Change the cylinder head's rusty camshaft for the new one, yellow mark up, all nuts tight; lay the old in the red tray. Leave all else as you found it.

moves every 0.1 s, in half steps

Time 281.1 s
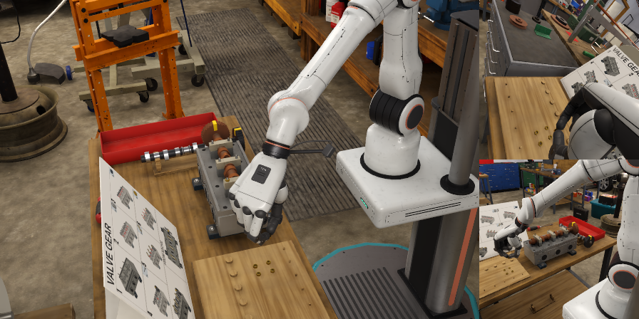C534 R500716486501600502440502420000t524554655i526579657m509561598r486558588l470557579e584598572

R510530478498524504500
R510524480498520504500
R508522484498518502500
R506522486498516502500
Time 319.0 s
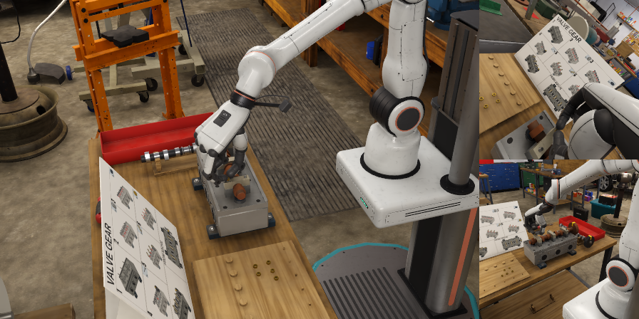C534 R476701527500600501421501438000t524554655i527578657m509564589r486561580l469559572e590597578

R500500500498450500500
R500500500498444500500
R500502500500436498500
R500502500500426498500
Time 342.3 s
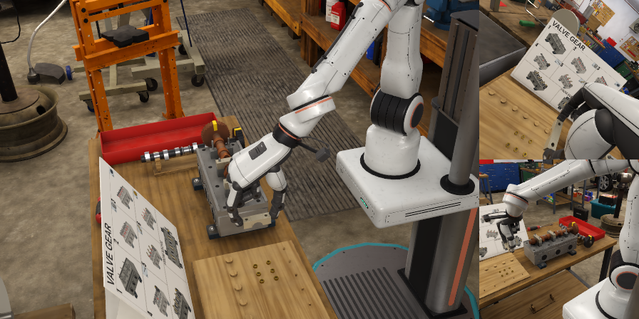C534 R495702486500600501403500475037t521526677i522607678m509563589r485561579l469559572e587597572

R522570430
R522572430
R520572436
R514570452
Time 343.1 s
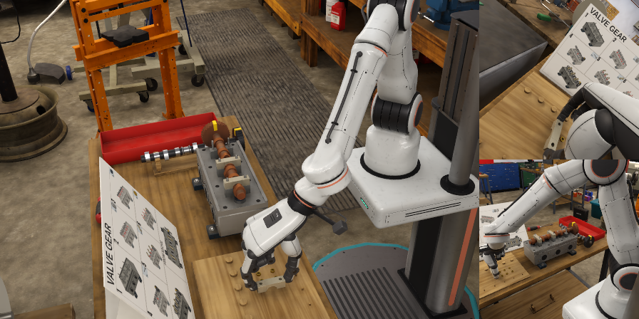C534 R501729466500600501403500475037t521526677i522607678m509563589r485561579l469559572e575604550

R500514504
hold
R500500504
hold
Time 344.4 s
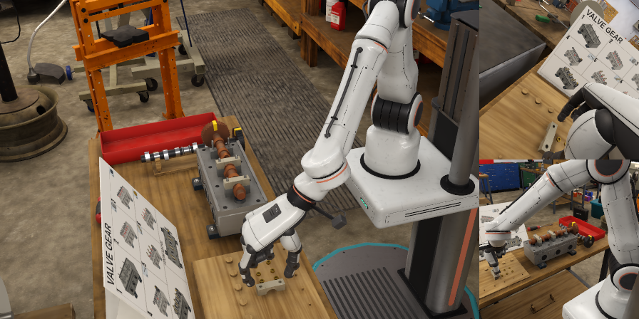C534 R500724468500600500403500475046t521520677i521613678m509563591r486560580l469559573e576603552

R488430542t500495500m500499508r500497509l501498505
R482428566m500500509r500499505l501497505
R478430576m500500508r500500504l501499506
R478430574m500500507r500500503
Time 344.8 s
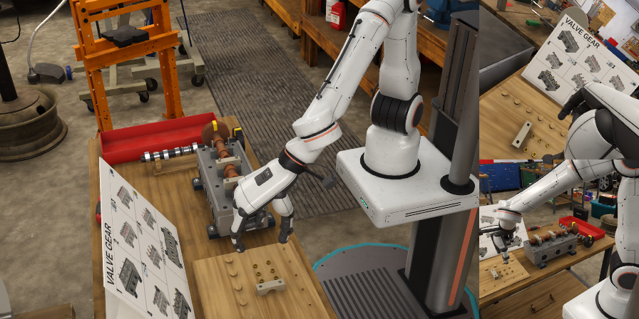C534 R496709481500600500403500475051t521517677i522616678m509562603r486557588l470555581e583598566

R478430576l501500505
R478432576r500500503
R478434578r500500503
R476438582r500500503
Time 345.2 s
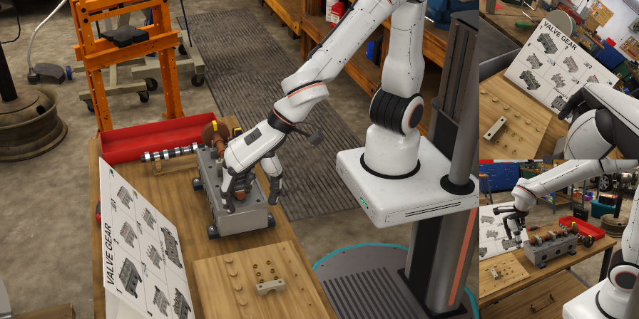C534 R492694498500600499403500475051t521517677i522616678m509562605r486557592l470555584e592597578

R474458588r500500503
R472478596
R470492602
R470502596
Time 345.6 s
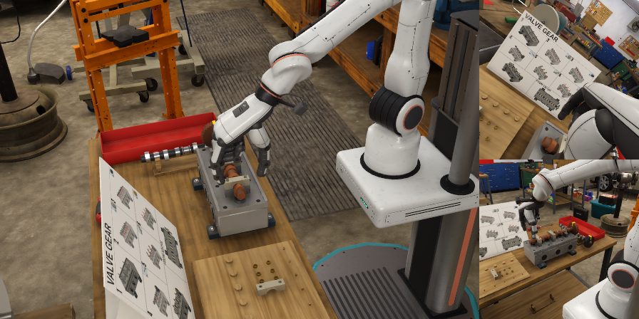C534 R485690519500600499403500474051t521517677i522616678m509562605r486557594l470555584e600597583

R478528574
R486548550
R494550524
R498540508
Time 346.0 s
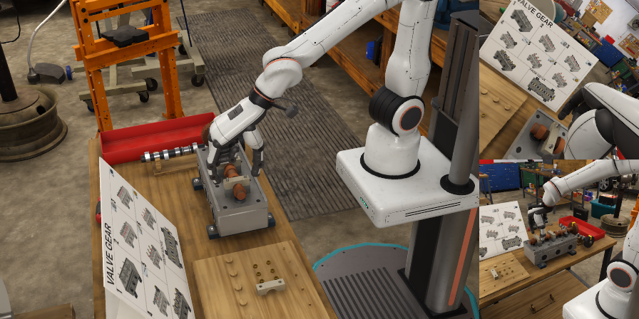C534 R482699528500600500403500475051t521517677i522616678m509562605r486557594l470555584e600597582

R500522500
R502506500
hold
hold
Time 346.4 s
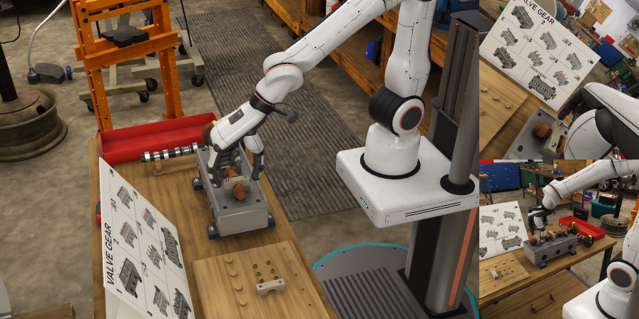C534 R483701527500600500403500475051t521517677i522616678m509562605r486557594l470555584e599597582

Rt500503500i500497500
Rt500505500i500495500
hold
Rt500505500i500495500
Rt500504500i500495500
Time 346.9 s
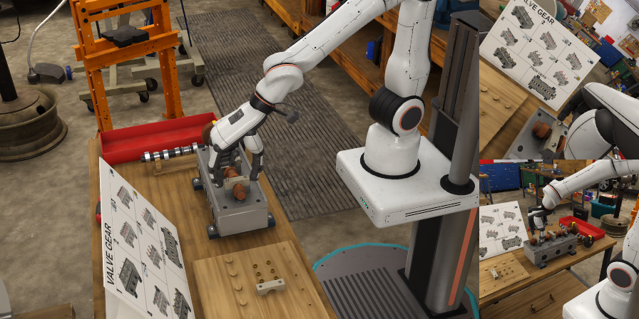C534 R483701527500600500403500475043t521521677i522611678m509562605r486557594l470555584e599597582

Rt500504500i500495500
Rt500504500i500495500
Rt500502500i500498500
Rt500508499i500493499m500500498r500500497l500501498
Rt501513498i501487498m500499495r500500496l501500496
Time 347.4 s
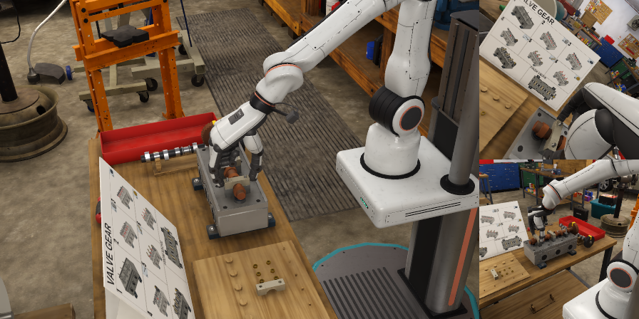C534 R483701527500600500403500475038t521525677i521607678m509562604r486557592l470556583e599597582

R500498502t501515498i501485498r500500496l501501496
R500482502t501517497i502483497m500500495r500500496l501501496
R500464500m500500495r500500496l501501496
R504442490r500500496
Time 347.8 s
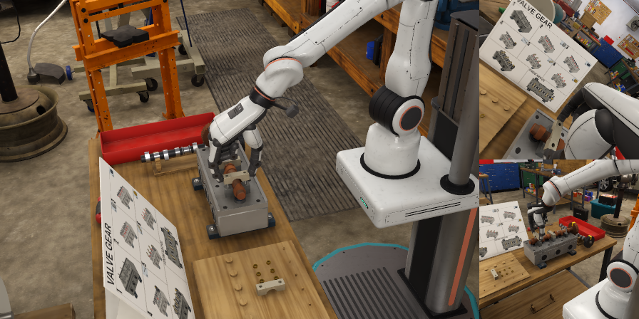C534 R483696527500600500403500475037t521525677i521606678m509562597r486557587l470557578e601597582

R510434474m500500496r500501496l500501497
R518452440m500500496r499501496l500501497
R526482408
R532504396m500500496r499501496l500501497
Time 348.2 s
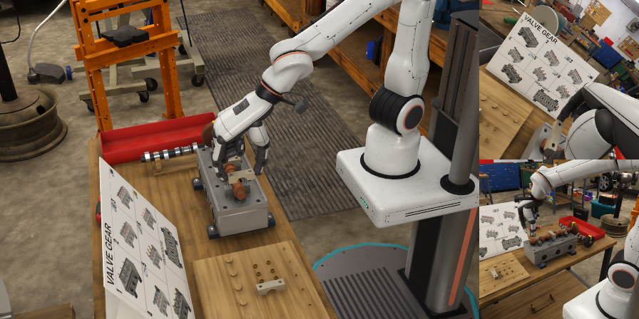C534 R487688512500600501403500475037t521525677i522606678m509562593r486558583l470558575e600597583

R532514396
R530532402m500501497r500502498l500501498
R528552408
R528564414m500502498r500502499
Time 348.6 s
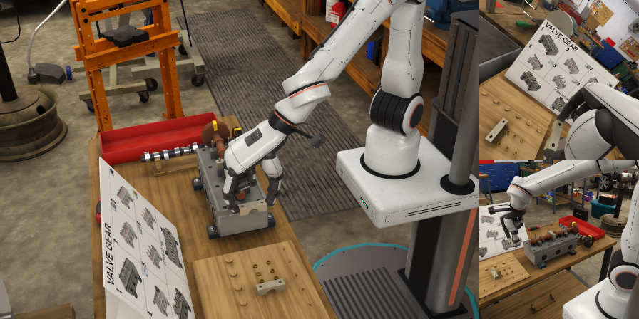C534 R493696491500600502403500475037t521525677i522606678m509563590r486559580l469559573e591597576

R528566416
R526564416
R526566416
R526566418
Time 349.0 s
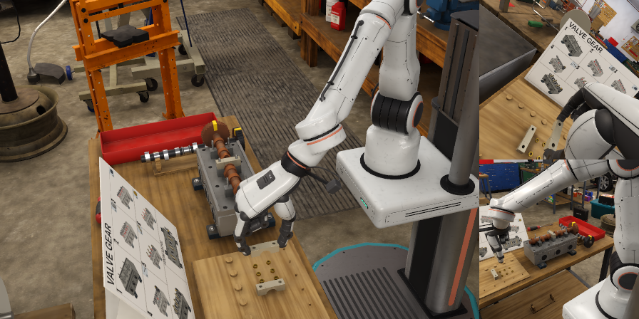C534 R499711472500600502403501475038t521525677i522606678m509564589r486560580l469559572e582599563

R526566420
R520566436
R514566456
R508556478
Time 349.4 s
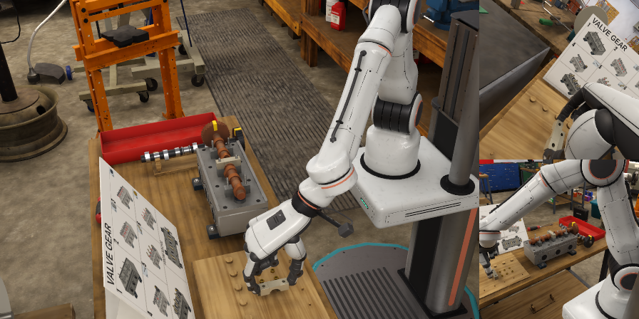C534 R503725459500600502403501475038t521525677i522606678m509564589r486560580l469559572e576604548

R504542494
R502528502
R500518504
R500508504
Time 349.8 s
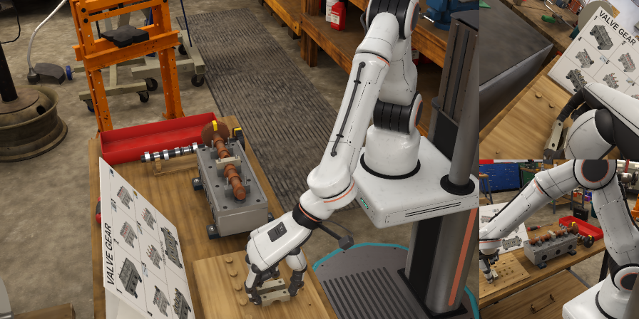C534 R503731458500600501403500475038t521525677i522606678m509564589r486560580l469559572e574606544

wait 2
Rt501508499i501492499
R500498502t500499500i500499500
R500496502i500501500
R500494502t500499500i500502500
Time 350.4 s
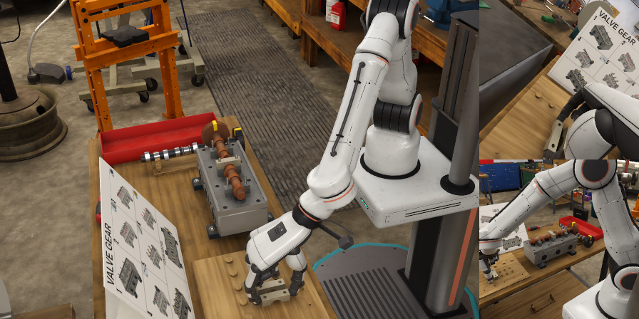C534 R503731459500600501403500475041t521523677i522607678m509564589r486560580l469559572e574606544

R502486502t500499500i500502500
R500474504t500498500i500502500
R498452514t500492500i500507500m500498506r500499502l501498504
R494438530t500494500m500497510r500497509l500498504
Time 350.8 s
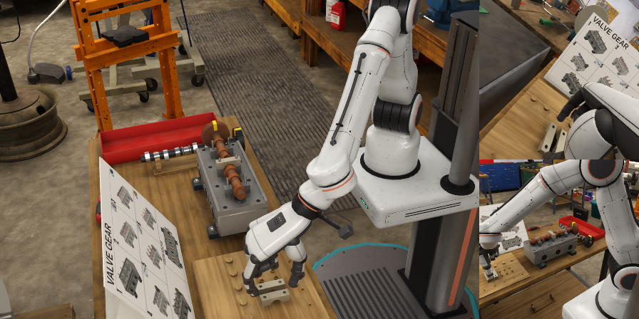C534 R502724460500600500403500475047t521519677i522612678m509563592r486559581l469558574e576604548

R486432554m500497511l501498508
R478434574i500502500m500500509r500499505l501498506
R476434586m500501507r500500503l500500504
R476436586r500500503l500500502
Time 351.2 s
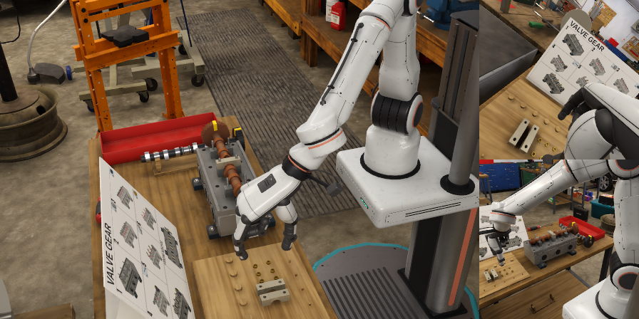C534 R498710476500600500403500475050t521516677i521616678m509562604r486557589l469556581e582599562

R476434588l500500503
R476436586m500500501r500500503
R474436588r500500503
R474438588l501500501
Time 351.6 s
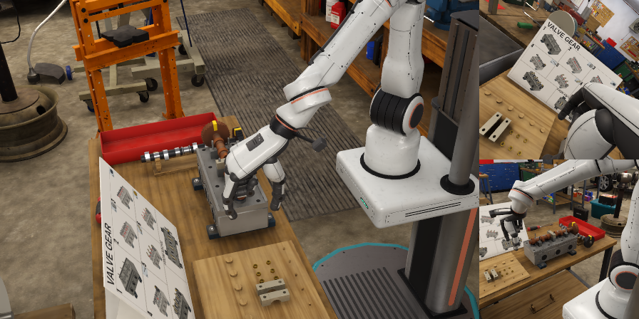C534 R492696495500600499403500475051t521516677i521616678m509562605r486557593l469556584e591597576

R474450594
R472468600
R470484604
R470494606
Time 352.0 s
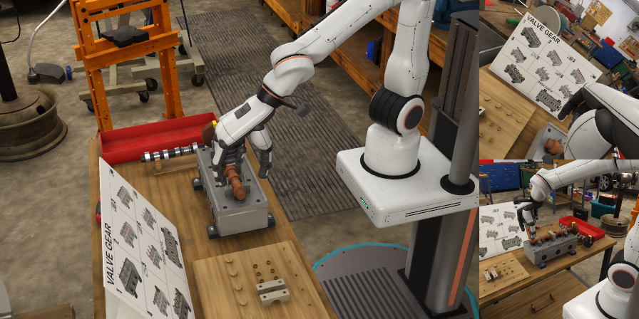C534 R486690517500600499403500474051t521516677i521616678m509562605r486557594l470556584e600597583

R470500606
R468500608
R468500608
R472504602
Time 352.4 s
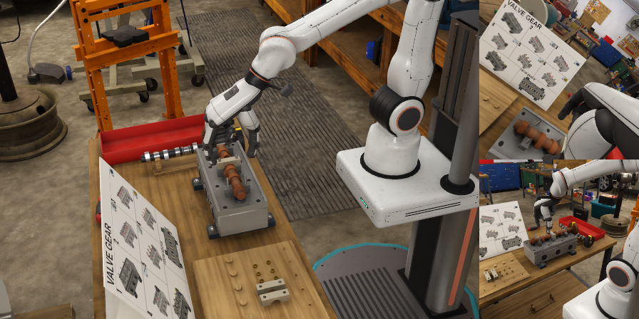C534 R480690539500600499403500474051t521516677i521616678m509562605r486557594l470556584e605598583

R478526582
R484548556
R492552530
R498542510
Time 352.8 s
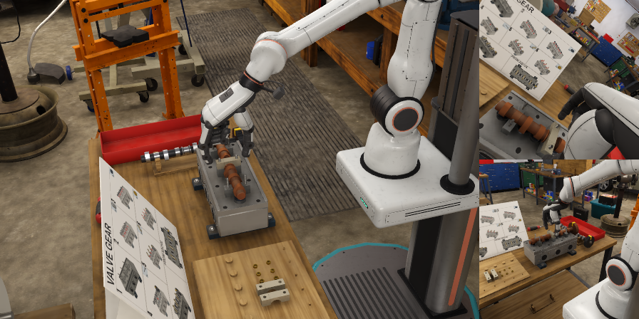C534 R477699550500600500403500475051t521516677i521616678m509562605r486557594l470556584e602597580

R502524500
R502508500
hold
hold
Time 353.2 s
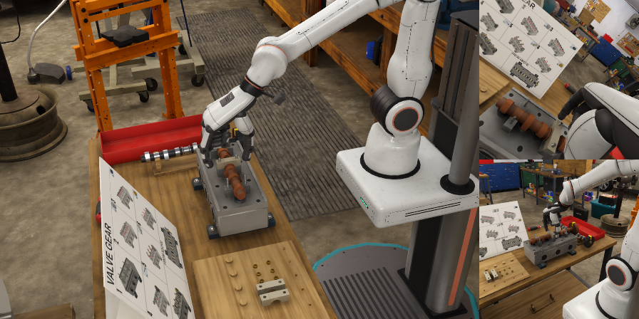C534 R477701550500600500403500475051t521516677i521616678m509562605r486557594l470556584e601597580

hold
hold
R500500500
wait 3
Rt500505500i500495500
hold
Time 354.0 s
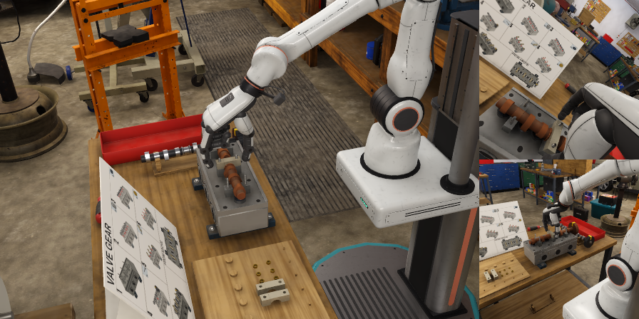C534 R477701550500600500403500475047t521519677i522613678m509562605r486557594l470556584e601597580

Rt500505500i500495500
Rt500504500i500495500
Rt500504500i500495500
Rt500504500i500495500
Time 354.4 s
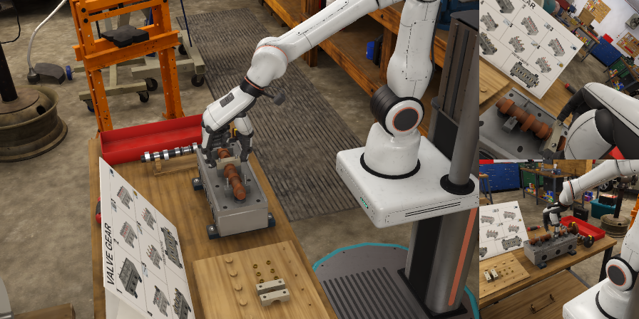C534 R477701550500600500403500475040t521523677i522607678m509562605r486557594l470556584e601597580

Rt500499500i500495500
Rt500503500i500497500
Rt501509499i501492499m500500497r500500496l500500497
Rt501517498i501487498m500500495l501500496
R500492500r500500496
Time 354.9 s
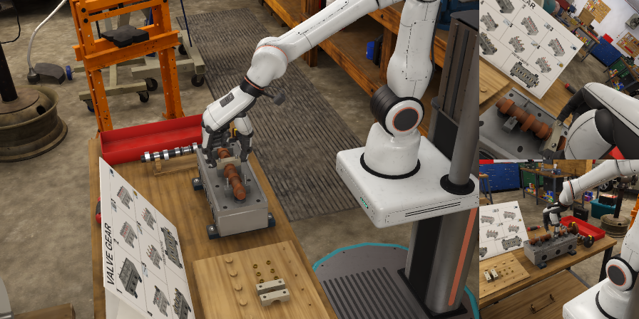C534 R477701550500600500403500475038t521524677i522606678m509562604r486557592l470556583e601597580

R500476500t501517497i502484497m500500495r500500496l501501496
R502454496i502484497m500500496r500500496
R504434490m500500496r500500496l501501497
R510438464t501516498m500500496r500501496l500501497
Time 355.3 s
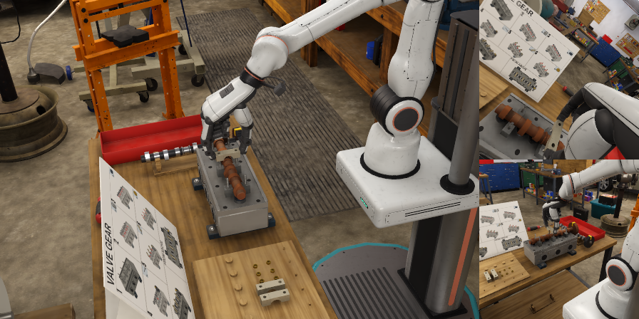C534 R477692549500600500403500475037t521525676i522606678m509562597r486557586l470557578e604598581

R520464428m500500496r500501496l500501497
R528490404m500500496r499501496l500501497
R530498398m500501496r499501497l500501497
R530498398
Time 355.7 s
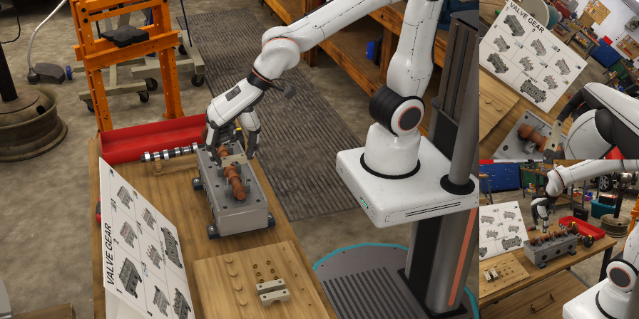C534 R482688530500600501403500475037t521525677i522605678m509562592r486558582l470558574e604598584

R530498400m500501497r500502498l500501498
R530502398
R532504398
R530516400m500501500r499502499
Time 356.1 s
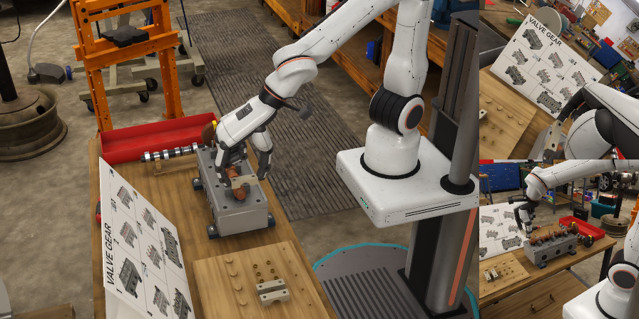C534 R489688508500600501403500475038t521525677i522605678m509563589r486560580l469559572e597597582

R528532406
R526546410
R526552414
R526556416
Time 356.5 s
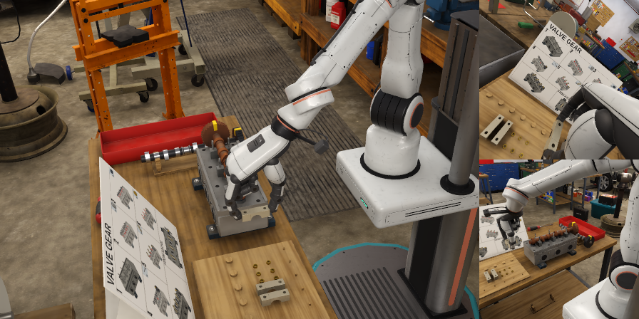C534 R494697487500600502403500475038t521525677i522605678m509564589r485561579l469559572e588597573

R526558418
R526556418
R526554418
R524556416
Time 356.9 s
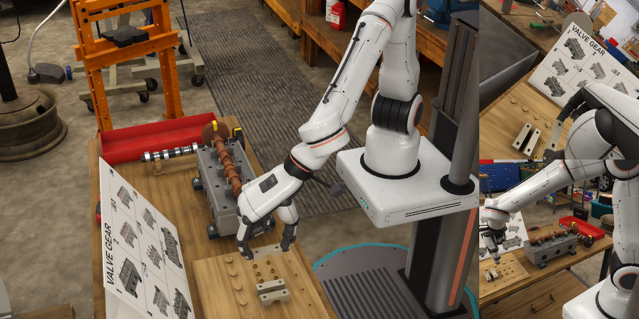C534 R500710468500600502403500475038t521525677i522605678m509564589r485561579l469559572e580600559

R524556418
R522558430
R516558450
R510554472
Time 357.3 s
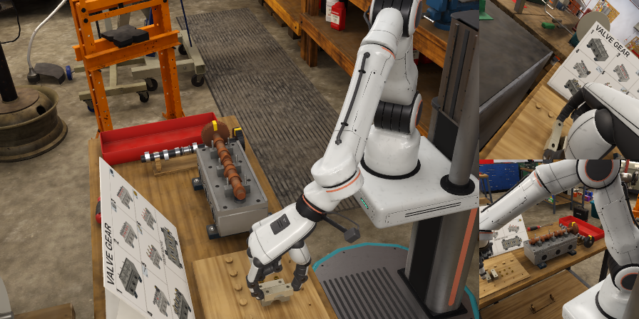C534 R505723452500600502403501475038t521525677i522605678m509564589r485561579l469559572e575606544

R504544488
R500530500
R500520504
R500512504
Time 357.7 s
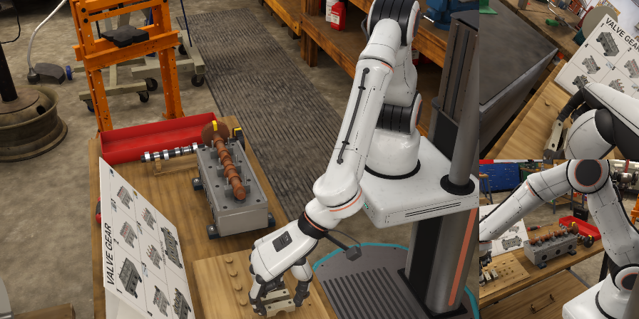C534 R505731450500600501403500475038t521525677i522605678m509564589r485561579l469559572e574608540

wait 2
Rt502513498i501488498
Rt500504500i500496500
R500496502t500499500i500501500
R500494502t500499500i500501500
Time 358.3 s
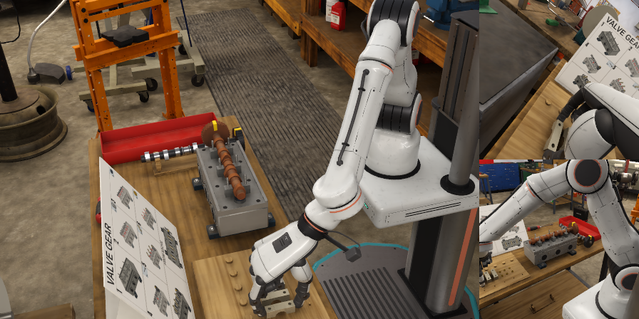C534 R505731450500600501403500475040t521523677i522606678m509564589r485561579l469559572e573608540

R500486502t500498500i500502500
R500472502t500498500i500502500
R500450502t500495500i500506500m500499502r500499502l500499502
R502440502t500494500i500508500m500499508
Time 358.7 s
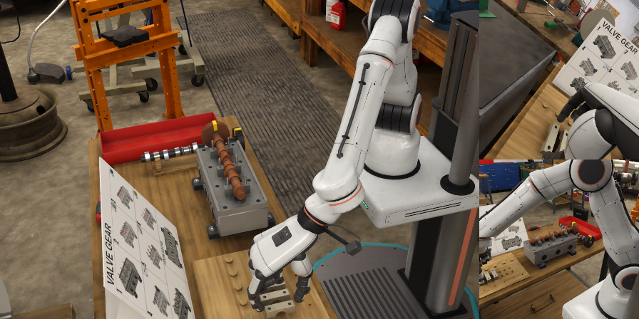C534 R505726450500600500403500475044t521521677i522609678m509564590r485561580l469559572e575607542

R502458502t500496500m500497511r500497508l501497507
R502486502m500498511r500498506l501498504
Rm500500508l501498508
Rm500501505r500500503
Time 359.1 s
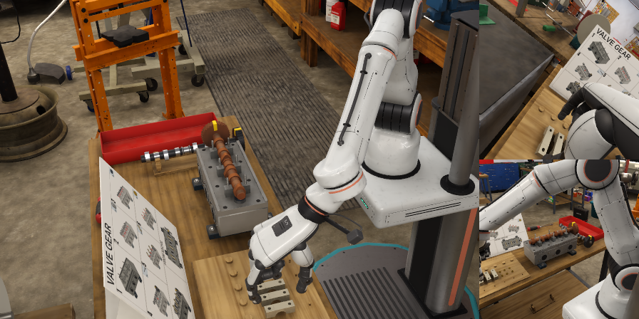C534 R505720450500600500403500475050t521517677i522616678m509561602r486558587l469556579e576606544

Rr500500503l501499506
Rr500500503l501500503
R500496504m500500501r500500503
Rr500500503
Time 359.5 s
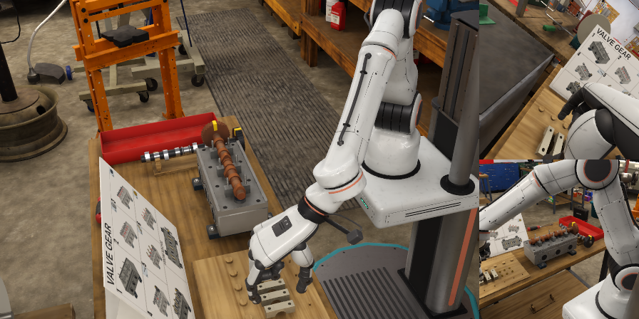C534 R505720451500600501403500475050t521517677i522616678m509562605r486558591l470556584e576606544

hold
Rr500499502
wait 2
Rt500499500i500502500m500500501
Rt500492501i502510502m499501516
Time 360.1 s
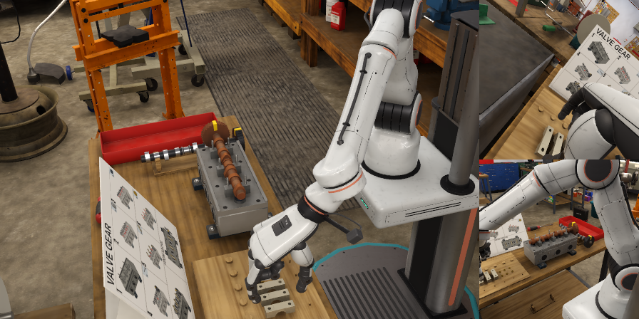C534 R505720451500600500403500475051t521516677i522617678m509562606r486557594l470556584e576605544

Rt500481501i506517502m498516545
Rt500475500i510526499m498558566
Rt501482499i508518498m501576555
Rt501486497i506511498m502562525
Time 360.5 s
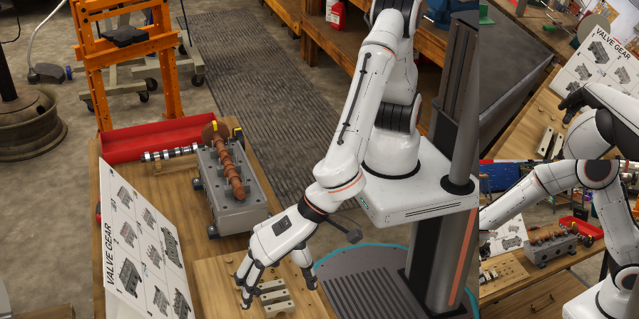C534 R505720451500600500403500475121t521491677i531643678m508624678r486557594l470556584e576606544

Rt500492498i503506499m502537504
Rm501517499
Ri501503500
Rm500503500
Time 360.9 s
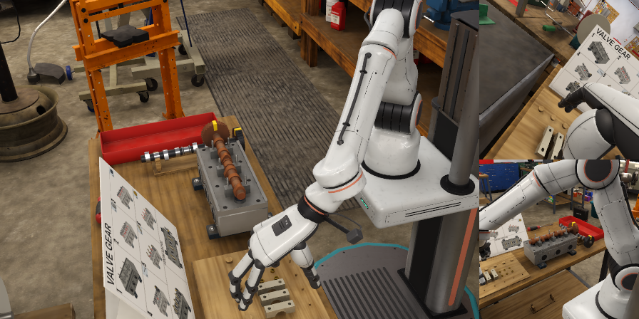C534 R505720451500600500403500475136t521484675i534647678m509649678r486557594l470556584e576605544

R496488518t500505502i500493501m500493500
R488470548t500511501i500489500m500488500
R480454574t500512501m500488500
R476446586t500512501m500488500
